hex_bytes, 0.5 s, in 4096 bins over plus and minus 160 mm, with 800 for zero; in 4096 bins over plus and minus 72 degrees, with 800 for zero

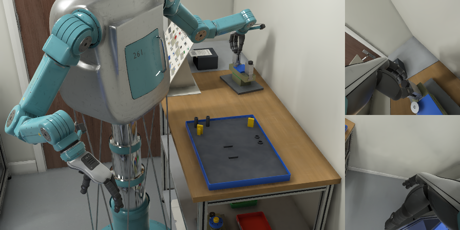R -195 795 892, 0 100 0, 86 0 -51, 96, tips 15 -12 123, 21 106 124, 4 106 125. L 312 880 2065, 2 100 0, 37 -1 -93, 25, tips 15 -27 124, 24 -67 125, 6 -67 125. Base. Camera 1888, 0 52 85, 100 1 0

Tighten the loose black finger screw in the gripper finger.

8008008008008008000008008008008008008008008008007F58057F78057FD7CBBB8800800800800800800800800800800800800
